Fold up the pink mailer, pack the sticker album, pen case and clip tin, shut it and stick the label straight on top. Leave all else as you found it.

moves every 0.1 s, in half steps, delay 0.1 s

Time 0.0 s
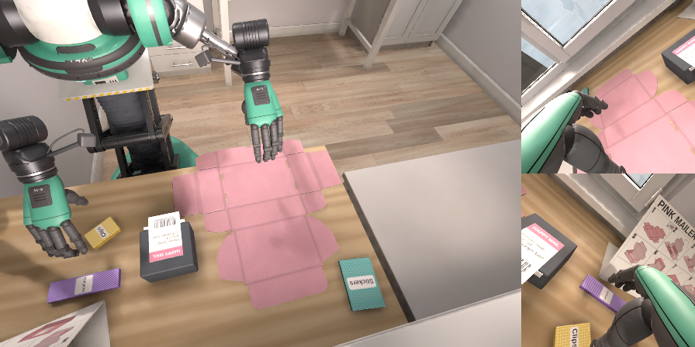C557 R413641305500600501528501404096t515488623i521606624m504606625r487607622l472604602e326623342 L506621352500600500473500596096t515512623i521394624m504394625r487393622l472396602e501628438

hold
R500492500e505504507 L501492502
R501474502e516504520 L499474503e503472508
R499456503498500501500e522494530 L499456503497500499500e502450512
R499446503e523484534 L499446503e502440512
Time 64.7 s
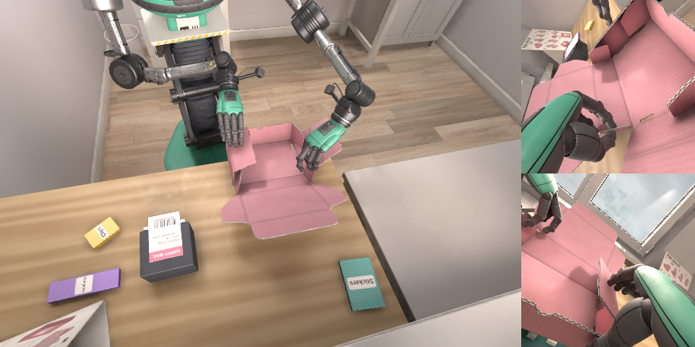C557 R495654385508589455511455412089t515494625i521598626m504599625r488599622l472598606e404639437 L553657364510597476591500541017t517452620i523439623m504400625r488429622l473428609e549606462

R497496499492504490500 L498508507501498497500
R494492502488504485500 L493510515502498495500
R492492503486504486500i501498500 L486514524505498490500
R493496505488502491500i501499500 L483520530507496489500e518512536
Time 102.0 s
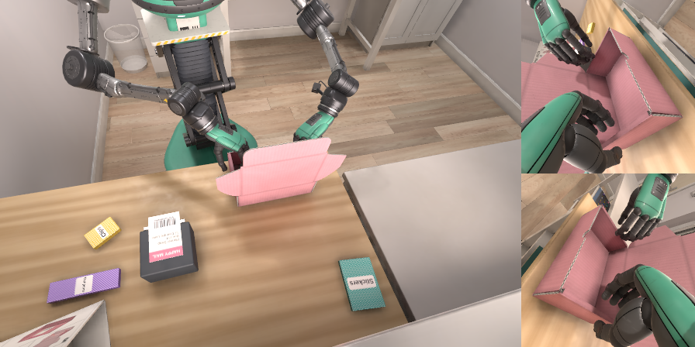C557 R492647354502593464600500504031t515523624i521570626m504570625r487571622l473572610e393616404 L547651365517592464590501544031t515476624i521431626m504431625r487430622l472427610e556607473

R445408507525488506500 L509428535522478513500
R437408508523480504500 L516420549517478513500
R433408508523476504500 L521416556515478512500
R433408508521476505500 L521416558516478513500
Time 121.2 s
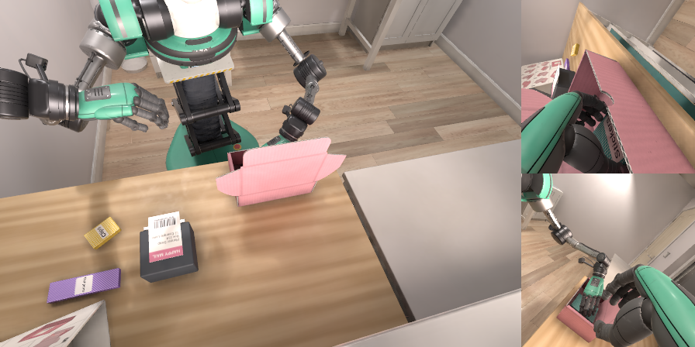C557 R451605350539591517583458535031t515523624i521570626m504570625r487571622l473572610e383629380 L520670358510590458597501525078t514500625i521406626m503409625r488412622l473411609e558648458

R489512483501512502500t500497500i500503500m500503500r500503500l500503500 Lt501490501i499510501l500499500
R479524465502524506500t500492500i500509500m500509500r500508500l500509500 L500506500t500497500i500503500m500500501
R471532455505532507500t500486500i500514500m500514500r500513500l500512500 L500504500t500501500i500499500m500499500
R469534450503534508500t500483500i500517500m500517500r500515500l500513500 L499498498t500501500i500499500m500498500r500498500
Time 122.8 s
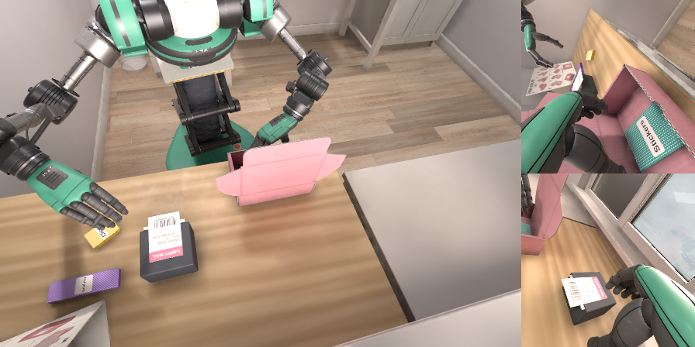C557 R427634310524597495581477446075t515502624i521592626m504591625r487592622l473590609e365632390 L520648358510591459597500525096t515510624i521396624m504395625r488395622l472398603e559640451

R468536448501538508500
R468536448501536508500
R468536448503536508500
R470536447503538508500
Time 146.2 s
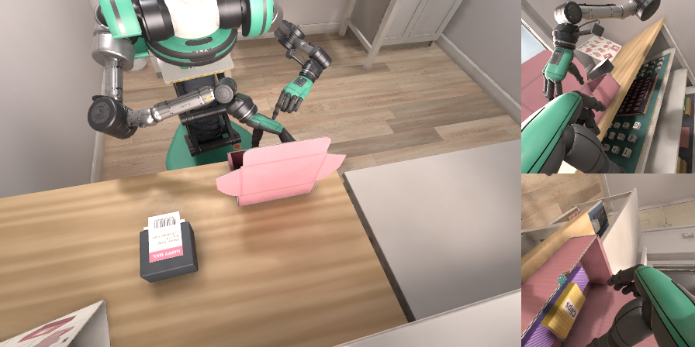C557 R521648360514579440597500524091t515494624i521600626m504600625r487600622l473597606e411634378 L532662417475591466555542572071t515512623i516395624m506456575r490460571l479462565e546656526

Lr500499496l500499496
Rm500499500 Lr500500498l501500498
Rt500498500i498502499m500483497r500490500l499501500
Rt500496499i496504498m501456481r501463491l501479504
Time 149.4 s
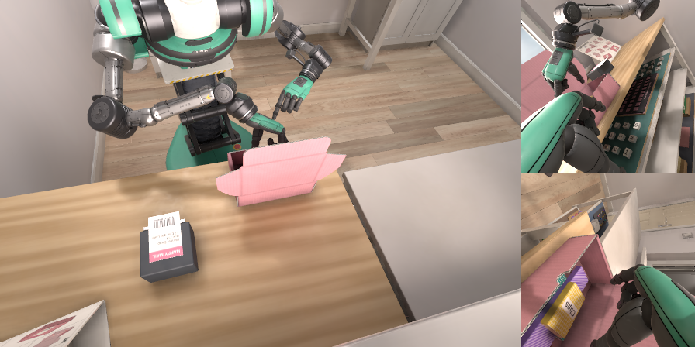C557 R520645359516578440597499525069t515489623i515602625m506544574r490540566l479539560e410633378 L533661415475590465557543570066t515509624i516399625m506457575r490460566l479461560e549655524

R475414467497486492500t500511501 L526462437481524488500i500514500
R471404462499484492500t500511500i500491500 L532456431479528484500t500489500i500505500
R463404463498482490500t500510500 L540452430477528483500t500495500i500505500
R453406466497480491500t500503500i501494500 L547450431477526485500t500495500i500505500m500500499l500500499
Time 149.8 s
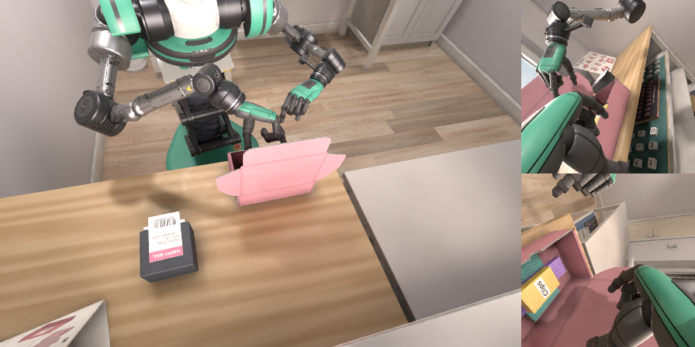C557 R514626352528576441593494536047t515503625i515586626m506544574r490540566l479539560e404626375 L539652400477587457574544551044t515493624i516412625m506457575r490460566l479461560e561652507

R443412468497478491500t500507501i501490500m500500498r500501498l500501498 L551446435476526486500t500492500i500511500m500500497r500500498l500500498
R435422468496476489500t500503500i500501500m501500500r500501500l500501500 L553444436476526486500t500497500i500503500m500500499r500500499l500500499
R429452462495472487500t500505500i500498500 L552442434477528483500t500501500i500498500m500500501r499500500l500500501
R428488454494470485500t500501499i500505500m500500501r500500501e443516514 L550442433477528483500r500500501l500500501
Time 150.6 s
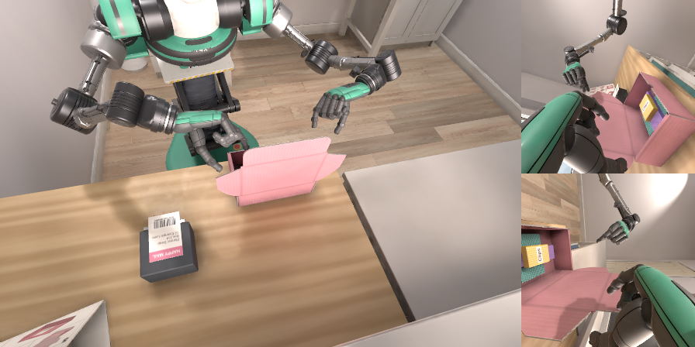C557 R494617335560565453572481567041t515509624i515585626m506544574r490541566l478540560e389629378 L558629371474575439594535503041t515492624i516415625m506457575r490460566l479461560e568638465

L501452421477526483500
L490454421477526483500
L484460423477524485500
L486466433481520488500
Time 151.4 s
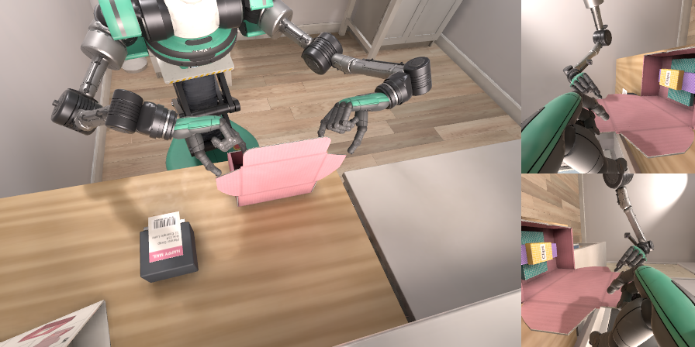C557 R494617335560565453572482567041t515509624i515585626m506544574r490541566l478540560e389629378 L555617349468565431595518473041t515492624i516415625m506457575r490460566l479461560e559618440

R514510491500502500500 L491506486499496498500
R526522484500508500500 L481516477499492498500
R524534489498512501500 L482528479498490501500
R513538500498518501500 L490534489498486501500
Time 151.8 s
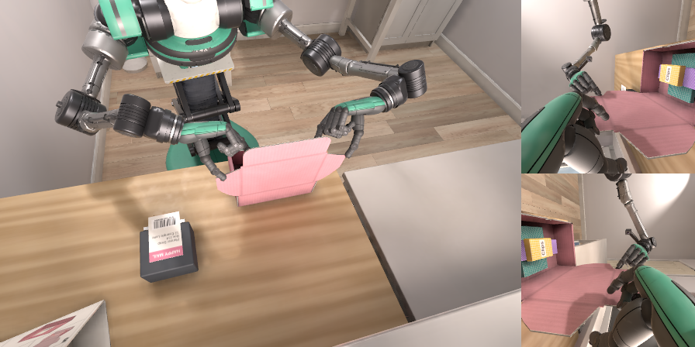C557 R498621333557565450575483564041t515509624i515585626m506544574r490541566l478540560e391631378 L553621345472565430596517478041t515492624i516415625m506457575r490460566l479461560e559621440

R505528507500526500500 L494530500498478501500
R500514513499534498500 L493520509500472500500
R502504516500538500500 L493510511500468500500
R504502518500538500500 L491502512500466500500
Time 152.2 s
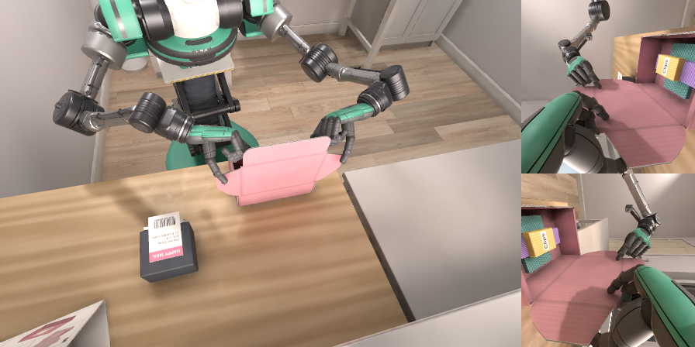C557 R498625334544565438588483545041t514508624i515585626m506544574r490541566l478540560e387633380 L552625345486565425598517496041t515492624i516415625m506457575r490460566l479461560e561632448

R506500517503538501500 L491502510500464500500i499500500
R508500516504540500500 L490500508503464501500
R512498515506540500500t503501501 L488500509504464500500e516516537
R513498517508540499500 L486500507505466502500t503499500
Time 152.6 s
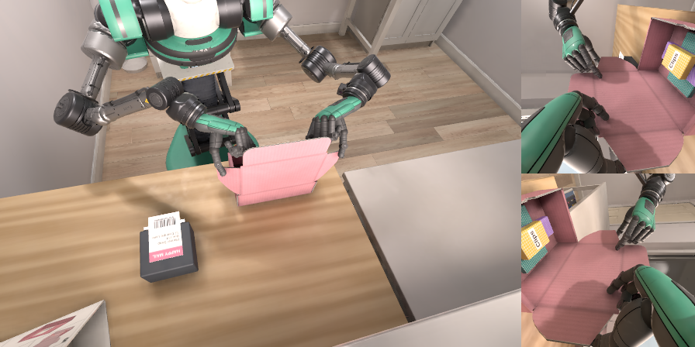C557 R499625337525567430597483518041t513508624i516584626m506544574r490541566l478540560e390633379 L551625347505566425596517522042t513493624i515415625m506457575r490460566l479461560e564638456

R517498517511540500500t504501501 L484500508505466502500
R523498517511538500500t505501500i499502499 L482500504508464504500t504498500
R537500519513538500500t503502500i499498500 L478500504508464504500i499497500
R544500520515534499500t503507500i500493500m500500498r500500498l501500498 L473500501508466505500t505499500
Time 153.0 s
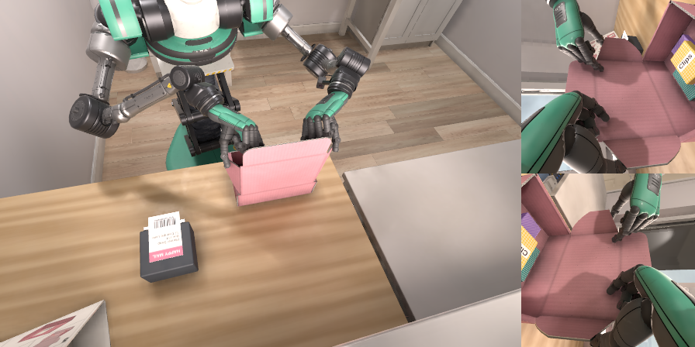C557 R503625341506572431598482490041t513508624i515583625m506544574r490541566l478540560e402633378 L547625349522570432587517545040t513492624i515418625m506457575r490460566l479461560e565639460

R531500514509522501500t502509500i500493500m500500497r500500497 L463500499509468507500i499495500
Rt502506500i500497500m500500497l501500497 L456498497509470507500i499494501
R501498502502502499500t502499500i500507500m500500502r500500502l500500501 L466498495506480504500t505498501i499493501
R501498502r500500502
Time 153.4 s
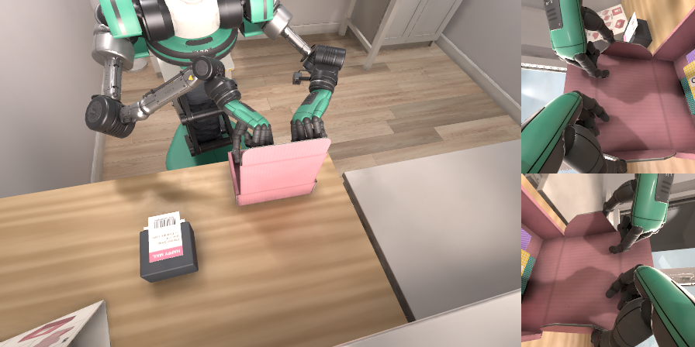C557 R506625342499575434596483480036t513510625i515579626m506544572r490540564l479540557e409633378 L541625349531575441576517562042t515493624i515415626m506457575r490460566l479461560e564639457

Rt503497500 Li500495500
Rr500500501 Lt501494500i501500500m500500499
R498500501498498501500t504498500i500504500 L500500500500502500500t500488499i501508499m500500497r500500497l500500498
R487500494496488501500t503498500 L511498500497512499500t500485499i501513499l501500497
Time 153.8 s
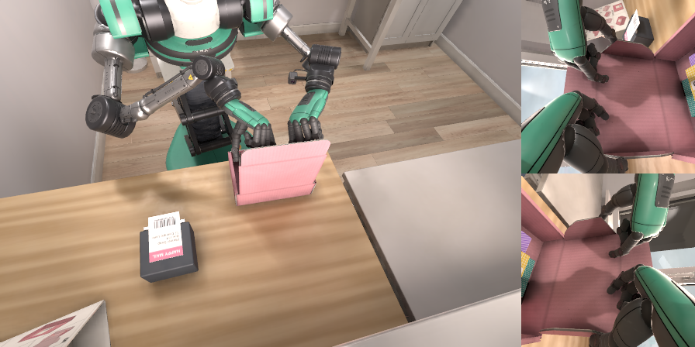C557 R507625343500575434597483480044t514505624i515585626m506544575r490540566l479540559e409633378 L541626349531575441576517562039t516490625i515416626m506456573r490460566l479461559e564639457

R477500489492476501500e447500500 L524498502494524496500t499506500i500496499m500500501r500500501l500500501
R469498486489468500500t502500500 L533498503492532495500t499512500r500500502l500500502
R472498487491472499500 L529496502492528496500t498515500l500500502
L515498501t500509499
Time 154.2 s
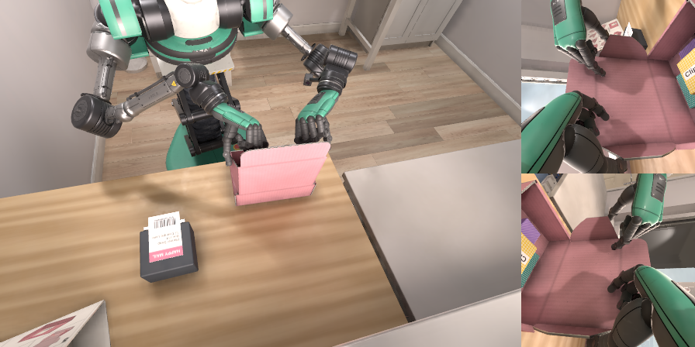C557 R502625340513570430598482500048t517503624i515588626m506544575r490540566l479540559e398633378 L546625349521571433587517546046t515496625i515413625m506457574r490460566l478461560e565638460

R497498499t500502500 Lt500503499
Rt499502500 Lt501498500
R500500500500500500500 L500498500500500500500t501496500
R498500501500498500500t498502500 L501498502500502500500
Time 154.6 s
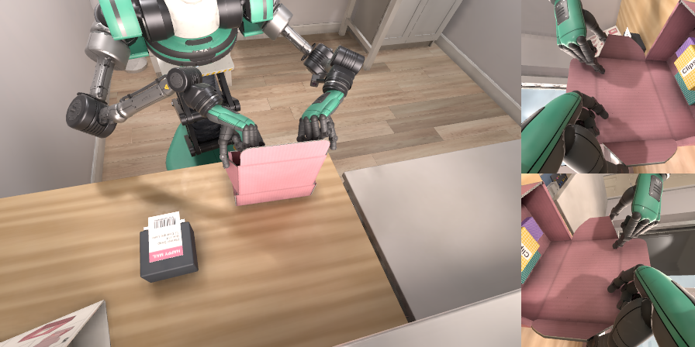C557 R502625340514570430598482502047t516504624i515588626m506544575r490540566l479540559e397633378 L546625349520571432588518545049t515498624i515412625m506456574r490460566l479461560e565638460

R496498500498496501500 L505500502497504499500t501496500
R492494496495488498500t499502500 L511496502496512500500t500497500
R487488494493476494500t500501500 L517488500492524503500
R485478493494470489500 L515478501488530509500
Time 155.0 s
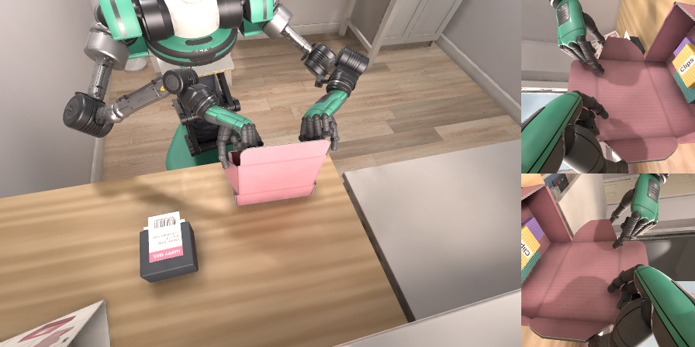C557 R500624339522568430597481512045t515506624i515588626m506544575r490540566l479540559e392633379 L548624349513568428592519535045t515495624i515412625m506456574r490460566l479461560e566638459

R490470495496468484500t500499500 L508470499488532513500t500501500
R497464499498474477500 L502464499487528517500t500501500
R502464499500482472500 L497462499487520524500
R506470500502494470500 L496468500487506528500
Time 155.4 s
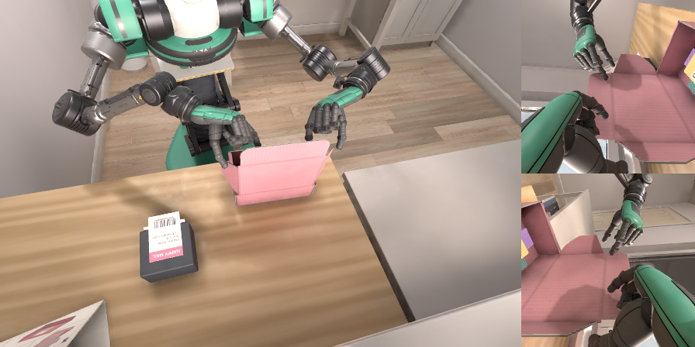C557 R500616339545561435589467530046t515505624i515588626m506544575r490540566l479540559e386634381 L548617349490561422593534515046t515495624i515412625m506456574r490460566l479461560e563638455

R509476501503508469500 L491476499490492529500
R510482505506516470500 L489484500491482529500
R511484507507520472500 L489484498493478528500
R510484505507522472500 L489484498493476528500
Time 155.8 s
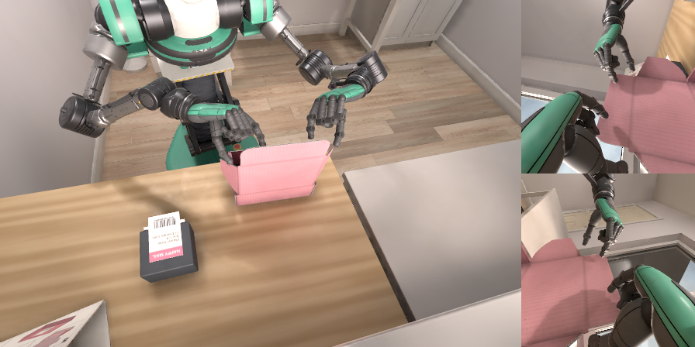C557 R503612339551554433582447520046t515505624i515588626m506544575r490540566l479540559e388641384 L546612348486553416582554521046t515495624i515412625m506456574r490460566l479461560e561644458

R512484504507524472500 L489486498493476528500
R513488501507526474500 L490488495497476527500
R514490497509528479500 L490490491500474523500
R514492493513530484500 L489492487503470520500
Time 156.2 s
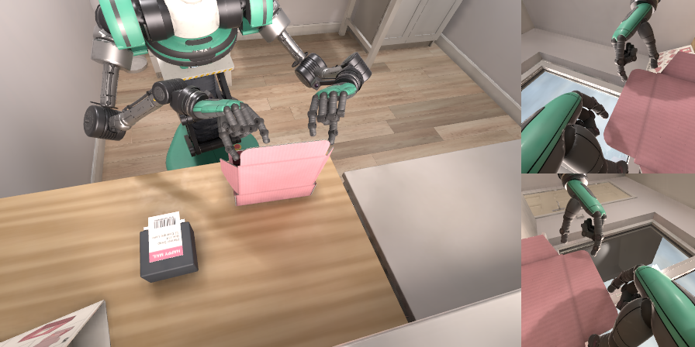C557 R505609339547549427573432501046t515505624i515588626m506544575r490540566l479540559e398652389 L544609347492549413565568533046t515495624i515412625m506456574r490460566l479461560e559649462

R516494490515530488500 L490494484507468519500
R517496489514530491500 L489496483510470516500
R517498489514530493500e564506511 L491496482509472514500
R512500491511524496500e541496502 L493498488508478510500
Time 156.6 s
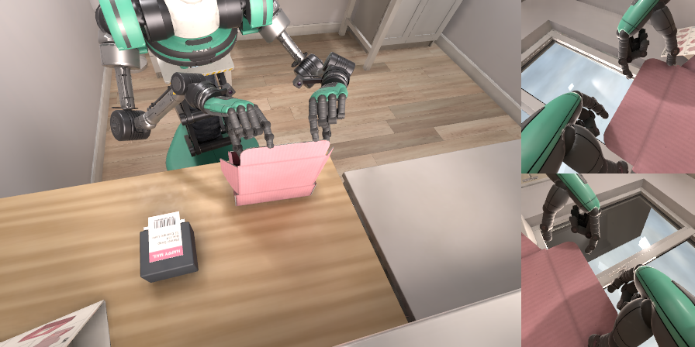C557 R508609336535555424565427478046t515505624i515588626m506544575r490540566l479540559e413656393 L543609343505555416548572550046t515495624i515412625m506456574r490460566l479461560e558650460

L498498494504488505500
hold
R501498502500500500500
hold
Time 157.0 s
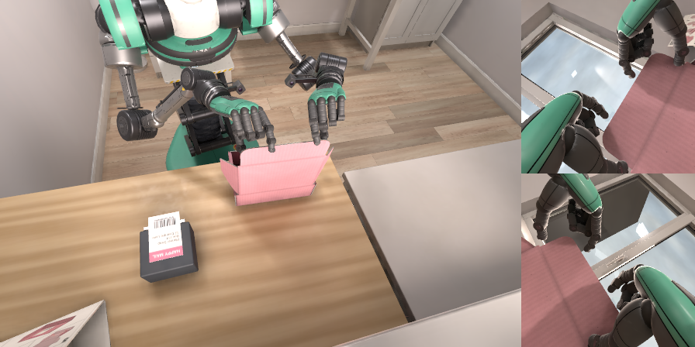C557 R508608336531556423563428473046t515505624i515588626m506544575r490540566l479540559e416655393 L542609342508556418543572553046t515495624i515412625m506456574r490460566l479461560e557651459

hold
R494522496503502503500 L496520489504508500500
R489540493506500504500 L491538480508516499500
R490536497500486504500 L491534486503526497500
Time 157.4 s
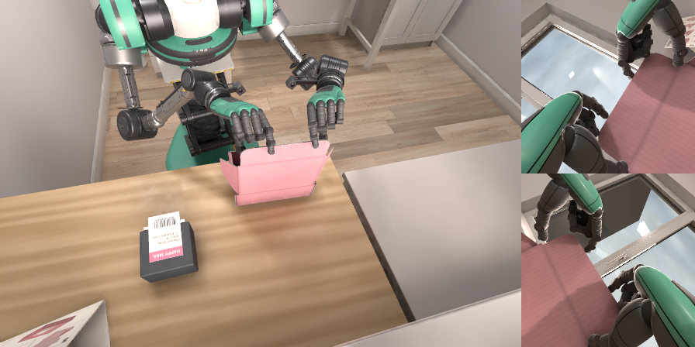C557 R508613335530558425565429471046t515505624i515588626m506544575r490540566l479540559e414656394 L541613340503559419547571553046t515495624i515412625m506456574r490460566l479461560e557650459

R493516505490472502500 L496518500493532494500
R495508508487466500500 L498510507487536494500
R499508509487464500500 L498510507487538494500
R500510506489462504500i502494501 L499510503492538495500
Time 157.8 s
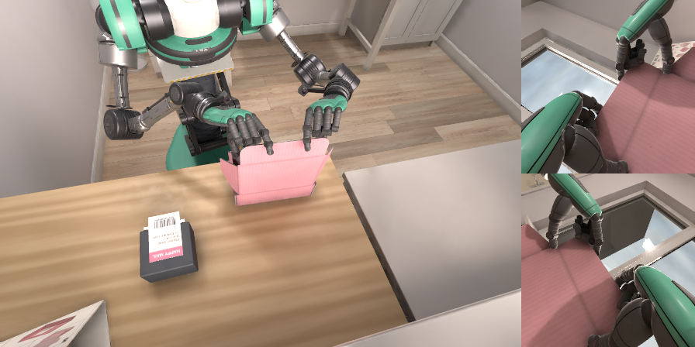C557 R507614337546552428569428492049t515504624i513593625m506543574r490540566l479540559e402655392 L540614342486552416560572535047t515495624i514410625m506457574r490460566l479461560e558649459

R500510504492460507500t500505500 L498510501495538493500
R501510504497462510500t500510500i503489501m500500498r500500498l500500499 L498510501498538490500i501503501
R501510502499462513500t500515500i504484501m500500497r500500497l500500497 L497510499504540488500i502504501
R501512502502460516500t499514500i504482501m500500497 L497512497508540486500
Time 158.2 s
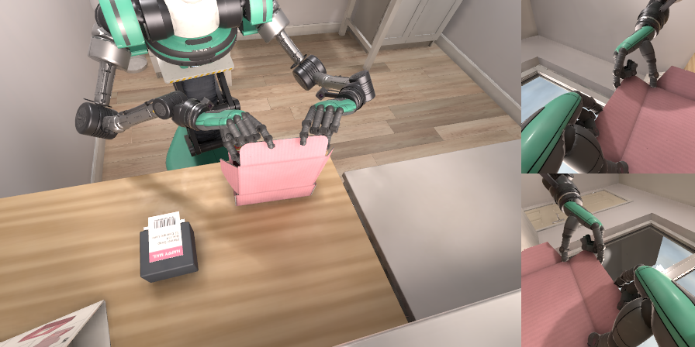C557 R507614338560552439572432513042t517511624i511593624m506543571r490540564l479540558e389643385 L540615343467552421571569516048t515496624i512408625m506457572r490460566l479461560e557645452

R502516499502460518500t499505500i504487501m501500497r500500497l501501497 L497514497507540485500i504506501m500499504
R502524499499460520500t499489500i503497501m501502504r500500502l501499502 L495518498506540481500i505508501m501499504
R501524502493462522500i503500500m500500509r500500502 L495516498504538477500i505507501
R500520506487466522500i503502500m500500511 L494516502499534473500i505505501m500499505
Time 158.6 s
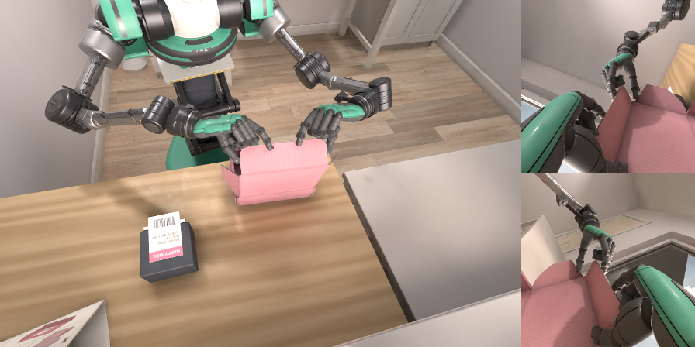C557 R507617339566560454575441531042t515509624i513587625m507544569r490540564l479539558e384630380 L539617343455559433580560498045t515496624i515414626m507457573r490460566l479461560e556635443

R502522510480472522500i504501500m500499508r500500502l500500502 L494522507492526471500i503502500m500499504
R505530509475486518500m500500504 L496530506483512472500i502501500m500500501
R505534509471498515500m500500499 L496536506478500476500i501500500m500500499
R504526505480502509500 L497526503484496487500i501499500m500500498
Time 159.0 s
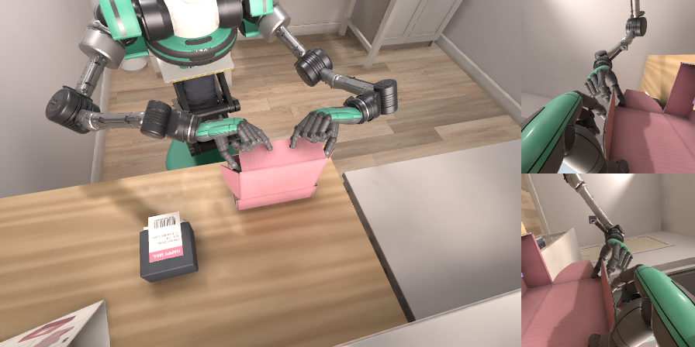C557 R507623340563560451577458548046t515505624i516588625m506543577r490540566l479539560e385630380 L538623345460560431589542484044t516494624i517414626m507456576r490460566l479461560e556634443

Rm500500498 Li500499500
R502502499 L499504498499500498500i500498500
Rm500500499 Lt498502500i499498500
R502502499499502503500 L499502498501498497500i499498500
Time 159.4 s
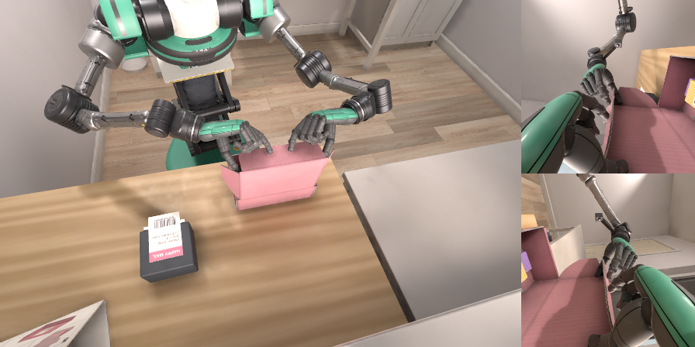C557 R508624341563559449578460549046t515505624i516588625m506543575r490540566l479539560e385630380 L538624345462558429590540484044t516494624i517413626m507456575r490460566l479461560e557635444

R499500503496512508500i500501500 L501502502500486494500i499498500
R496498508494522513500 L503500508500474487500i499498500
R497496510492528518500 L503496514499468485500e525522550
R496494508490530519500 L501494515498466484500
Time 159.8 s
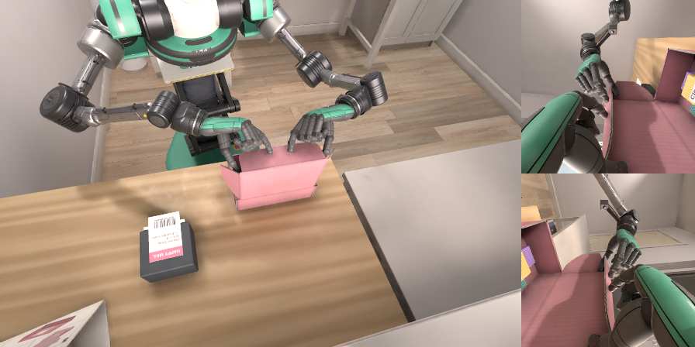C557 R506623341550561439586469540047t515505624i515591625m506543574r490540566l479539560e384626379 L539624346478561424595532498048t514496624i515409625m507456575r490460566l479461560e560639451

R490492502487522524500i501498501 L504494511499470479500t501500500
R485490495488514530500i501497501 L510492509499476473500i500502500
R479488491488502532500i501495501 L515490505501488468500i500503500
R476490487490492529500i501493501 L522488502505500466500
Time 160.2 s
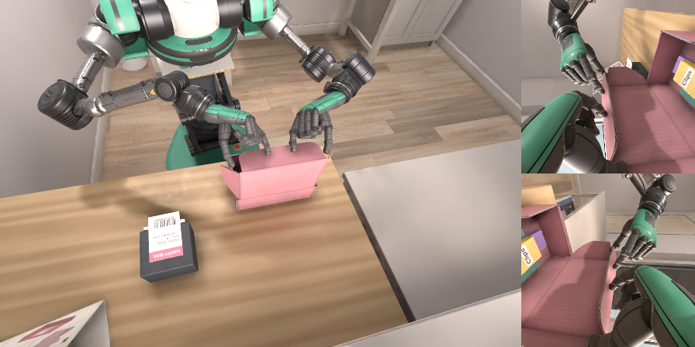C557 R503621341531562428594490532048t515505624i515592625m506543574r490540566l479539560e387621376 L542622348503562421598514514048t515496624i514409625m507456575r490460566l479461560e564637456

R474498482494480517500 L531492497504516475500i501504500
R475504477496472501500i501493500 L533498492500528489500
R484510480501474487500 L526506488496530508500
R497512486506482475500 L514510491493524522500
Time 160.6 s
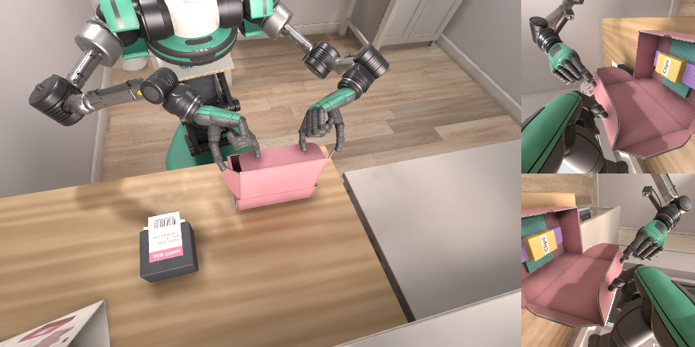C557 R499621338541561432588493548046t515505624i514589625m506543574r490540566l479539560e383620378 L548621347495562421600506499047t515496624i515412625m507456575r490460566l479461560e564632452

R506516493505492468500 L502514493490514529500i501502501
R512518498503500467500i502497501 L492516495488502532500
R517514506499514475500 L482514498488488526500
R523510515496524484500i502500501 L474508503488476515500
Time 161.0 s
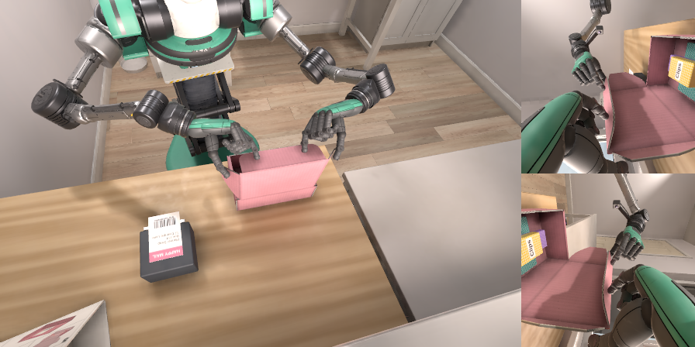C557 R501623337553552433584474547044t515505624i515585626m506543574r490540566l479539560e379627381 L546624346481553417596526495046t515496624i515413626m507456575r490460566l479461560e561639453

R533508526493524492500e522524501 L460504508489474506500t500499500i500499500
R541506532492516496500i501502500 L452504509492480501500
R531504521495508498500 L466504506i500498500
R514504508t501504501i501503500 L485502501497498499500t501494501
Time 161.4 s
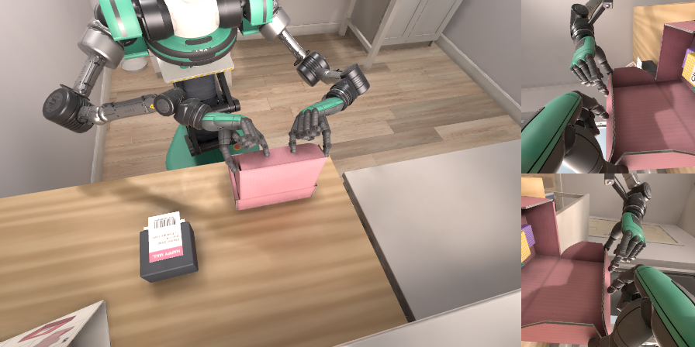C557 R507623342546547425589472537049t514501624i515586626m506543574r490540566l479539560e384632381 L539624348493547412596528507050t514500624i515413626m507456575r490460566l479461560e560647460

Rt502506501 Le503498503
Rt502507501i501502500 Lt502492501i500499499
Rt503508501 Lt502491501
Ri502502499 Lt502490501i500499499
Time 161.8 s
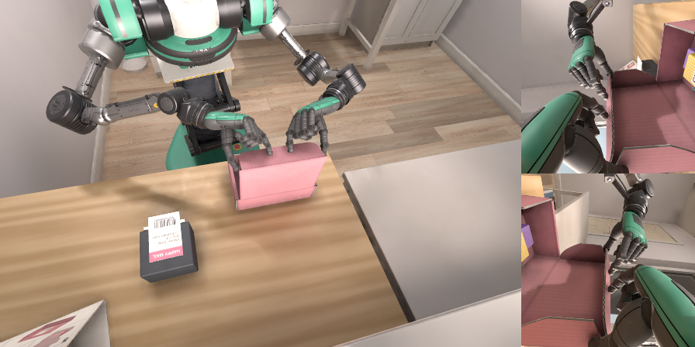C557 R507623342546547425589472537049t514502624i515588626m506543574r490540566l479539560e384632381 L538624348493547412596528507050t514499624i515412625m507456575r490460566l479461560e561647461

Rt503508500 Lt502490501i500499500
Rt503508500i501502500 Lt502490500
Rt503508500 Lt502490500
R505502502 Lt502490500
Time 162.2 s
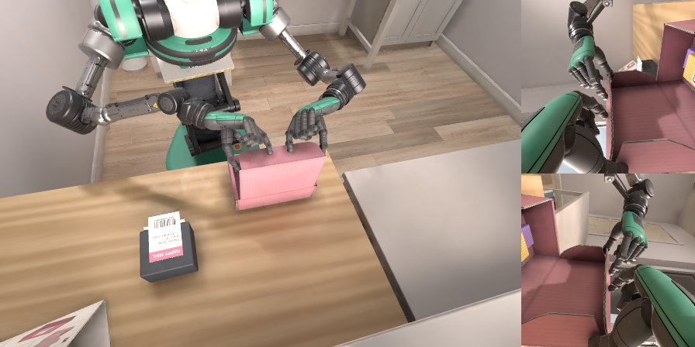C557 R507624342546547425589472537048t515504624i515590625m506543574r490540566l479539560e384632381 L538624347493547412596528507047t515496624i515411625m507456575r490460566l479461560e561647461

R504504505t502508500i501500500 L497502503500502500500
R500512523500494504500i501499500 L492510520501508497500
R494520543499488509500 L489520540503512490500
R491528552498486511500 L488526549504514488500
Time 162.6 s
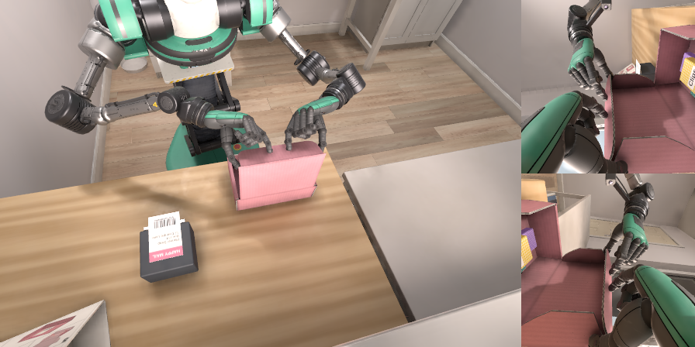C557 R506625346548547426588476541046t515505624i515590625m506543574r490540566l479539560e382632381 L537626352491547412597525503046t515495624i515411625m507456575r490460566l479461560e562647464

R491534550499488513500t503506501 L488532547504514488500
R494538547499490515500i501498501 L486538543505512485500
R494542543497492516500 L489544540505508483500i501501500
R494546541498492518500 L490548538506506483500
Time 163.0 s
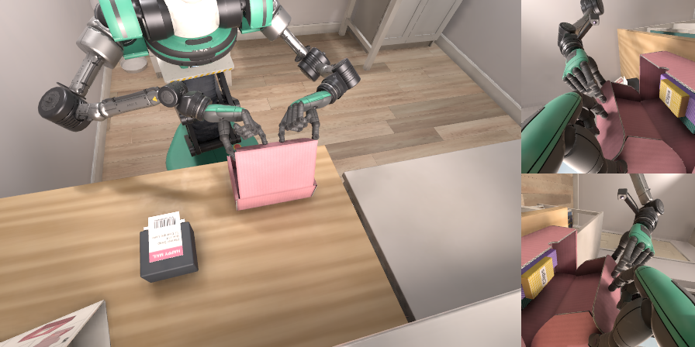C557 R503632356548550428587486547046t516506625i515590625m506543574r490540566l479539560e379632382 L535632362490550414599514497045t515493624i514410625m507456575r490460566l479461560e564649472

R493546534497494516500i502497500 L490546531505506485500i501502501
R499530520499498509500t501504500i501497500 L494530517505504490500t501495500i501503501
R501512508i501497500 L498512505502502495500t501496500
R503502501501498502500i500497500 Li501503500
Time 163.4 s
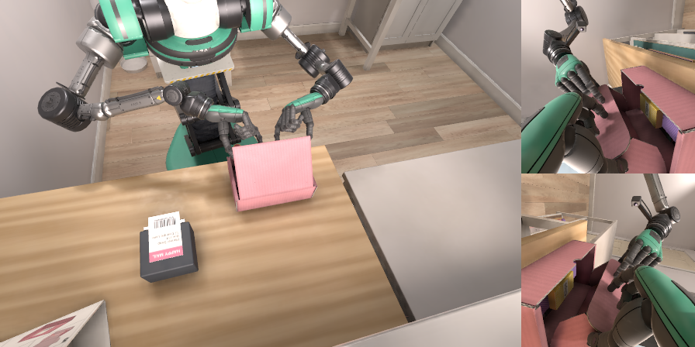C557 R502638361545553428587493549045t517506625i516589625m506543574r490540566l479539560e378632383 L534638367492553416600507495045t516493624i515410626m507456575r490460566l479461560e564650477

R503500501t499504499 Lt501496500i501503500
R503500501500500500500i500497500 Lt500497500i501503500
Rt499504499
Rt499504500 Li500504500
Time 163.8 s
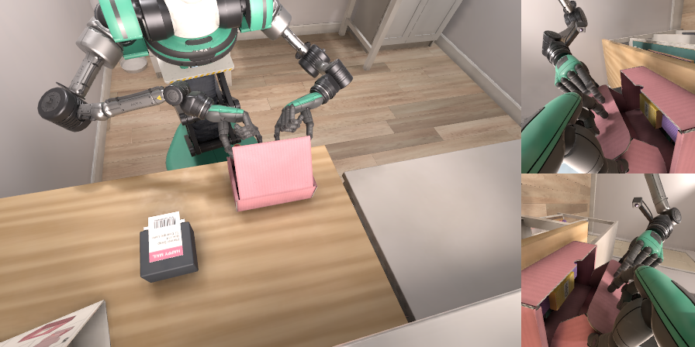C557 R502639361545553428586493550045t516506624i515588625m506543574r490540566l479539560e378632383 L534638367491553416600507494045t517494624i515411625m507456575r490460566l479461560e564649477

hold
Lt500497501
R500498500502500495500t500504501 Li501503501
R497494499507498485500 L499502498499498498500i501503501
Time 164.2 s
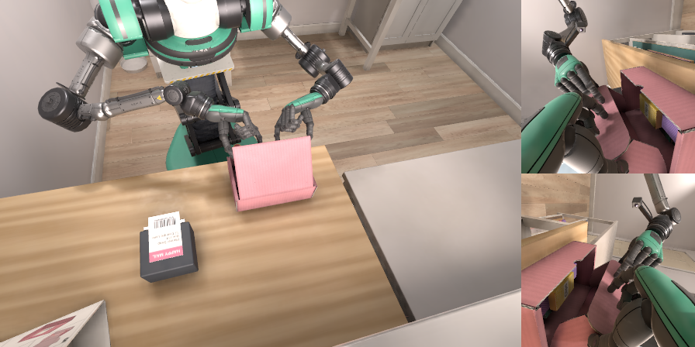C557 R502638361546553429586492550045t516505624i516587625m506543574r490540566l479539560e378633383 L534638367491553416600507494046t516495625i515411625m507456575r490460566l479461560e564649477

R495490498511498472500t501504501i500500501 L499504496501496497500
R492488496514498467500i499502500 L499504496501498497500t501496500
R495490498514500467500
R497490497514508467500t501504500 Lt502496500
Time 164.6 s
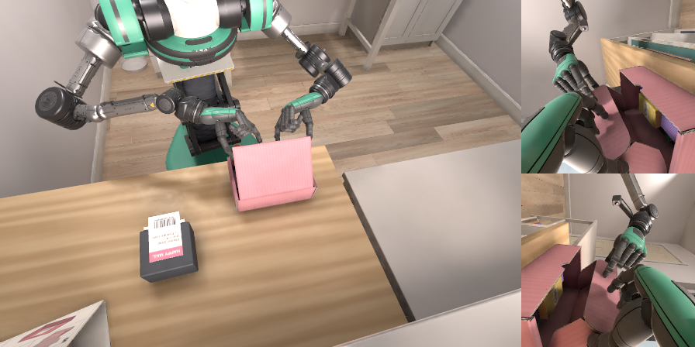C557 R502636361557548434582469548046t517505625i515588626m506543574r490540566l479539560e372636388 L534638367493553416600506495047t516496625i515412626m507456575r490460566l479461560e565649477

R500490496514514469500
R500492496514518469500
R500492494513520472500t501504500
R502492493514524476500 Li501503500
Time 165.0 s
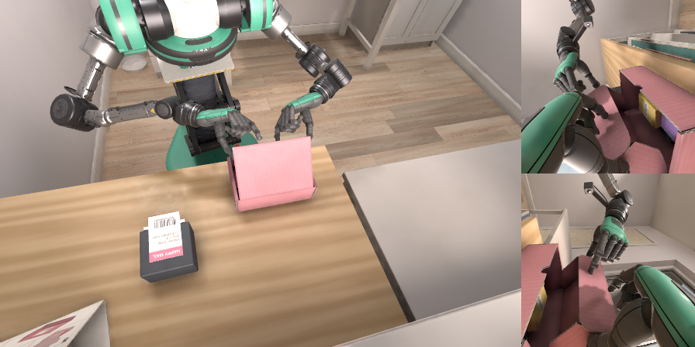C557 R501634359559543432578447534046t517504625i515588625m506543574r490540566l479539560e374650396 L534639367493553416600506495047t517496625i515412626m507456575r490460566l479461560e565649477

R503492490517526483500
R506494487520526497500
R508496486522526509500
R510500488524522519500 Lt502495499i501502500
